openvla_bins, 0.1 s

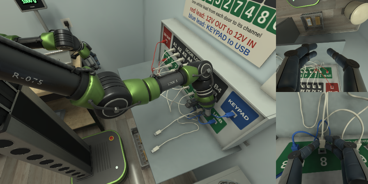R 300 88 641, 20 52 83, -40 -73 55, 11, tips 0 -14 145, 12 15 146, -12 13 147. L -246 -162 796, 42 56 72, -10 -76 64, 24, tips 0 21 146, 12 -20 146, -12 -20 146. Base. Camera 657, -5 -64 -76

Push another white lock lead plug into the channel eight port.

129 128 128 128 128 128 0 128 128 128 128 128 128 128 128 128 128 128 128 128 128 128 49 128 128 128 128 128 128 128 128 128 128 128 128
